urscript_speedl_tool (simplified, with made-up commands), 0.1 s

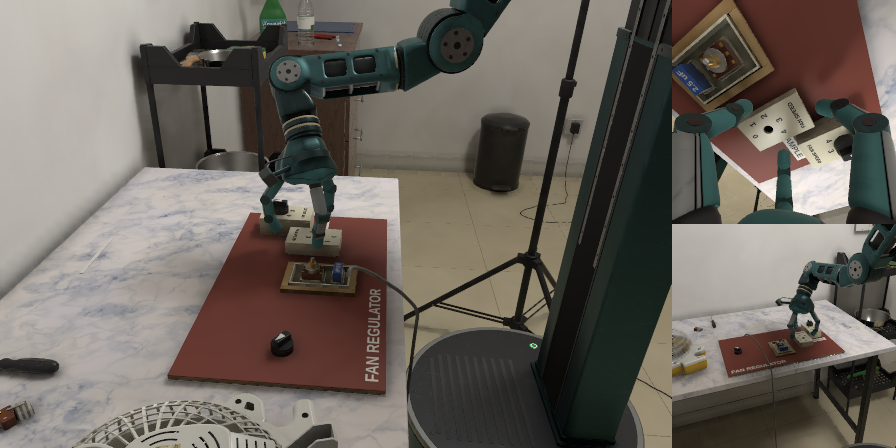R -46 433 804, -1 100 -1, -41 0 91, 83, tips 0 -50 153, 43 25 153, -43 25 152. Camera 1186, 1 47 88, 100 -1 0

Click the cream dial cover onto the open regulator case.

speedl(in_tool([0.000, -0.002, 0.054, 0.00, 0.00, 0.00]), a=5)
rq_move(110)
set_thumb([0.000, 0.000, 0.000])
set_index([0.000, 0.000, 0.000])
set_middle([0.000, 0.000, 0.000])
